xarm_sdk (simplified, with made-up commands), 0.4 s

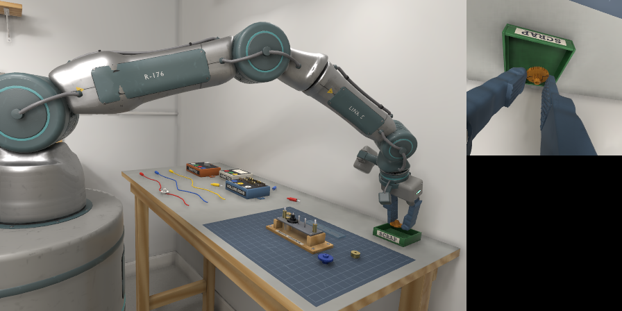R 841 -181 46, 44 15 -88, -4 99 15, 26. Base. Camera 35 -644 344, 52 84 -17, 85 -52 4
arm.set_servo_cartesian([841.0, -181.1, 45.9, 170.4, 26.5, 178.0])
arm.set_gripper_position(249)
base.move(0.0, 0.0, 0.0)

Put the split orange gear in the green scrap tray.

arm.set_servo_cartesian([840.9, -179.1, 24.1, 170.4, 26.5, 178.0])
arm.set_gripper_position(0)
base.move(0.0, -0.1, 0.0)
